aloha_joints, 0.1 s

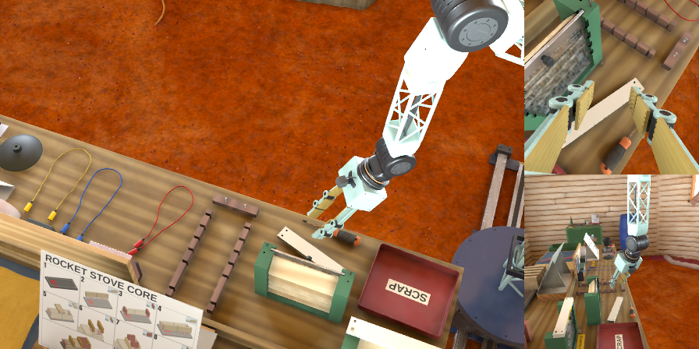R joints -30 54 123 -3 -30 4, 717 405 188, 45 29 -85, 49 -87 -4, 59. Torso joints 334. Base. Camera 539 1312 1822, 20 -51 -84, -93 -36 0
[-0.522, 0.951, 2.151, -0.053, -0.519, 0.074, 0.34, 0.334, 0.000, 0.000, 0.000]

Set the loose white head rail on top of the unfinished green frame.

[-0.574, 0.967, 2.137, 0.215, -0.513, 0.025, 0.34, 0.334, 0.000, 0.000, 0.000]
